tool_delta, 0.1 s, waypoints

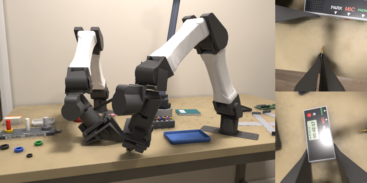R -55 288 761, 59 81 1, 3 0 -100, 50. L -23 284 658, -32 93 19, 94 33 -2, 6. Camera 302, 0 18 98, 100 0 0

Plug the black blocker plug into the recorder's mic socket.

R500501500500500500490 L522507501497512499494
